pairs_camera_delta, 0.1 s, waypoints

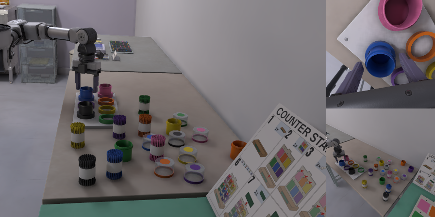R -328 -87 1492, -8 93 35, 95 18 -26, 71. Base. Camera 544, 8 -93 -36

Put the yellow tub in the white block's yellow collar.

position x=+47 y=-14 z=-39 rotation rx=+0.1 ry=+0.3 rz=+0.3 | base forward=+0 left=+0 turn_left=+0.0
